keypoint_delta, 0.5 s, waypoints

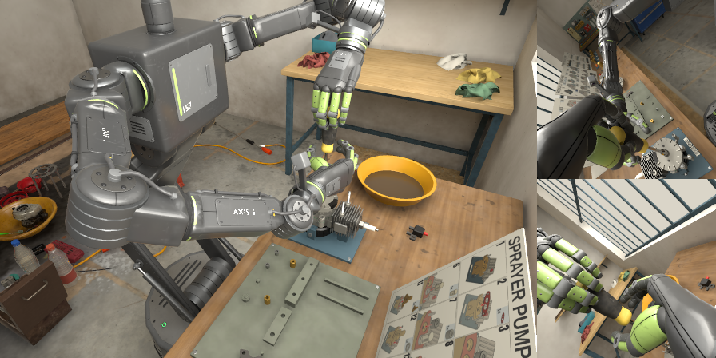R 121 399 644, -6 -1 100, 100 0 6, 45, tips 15 17 124, 24 77 125, 6 77 125, -10 40 66, -21 39 60. L 116 333 659, 0 100 -1, 54 1 84, 16, tips 14 -35 123, 21 -60 124, 4 -71 125, -13 -64 121, -28 -64 109. Base. Camera 1476, -1 60 80, 100 2 0

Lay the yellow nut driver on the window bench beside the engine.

R499498497496501499505501500t501500500i500500500m500500500r500501500l501500500 L499504503492500489509500514t495480492i499507498m501513495r501504499l500500500 B500500500
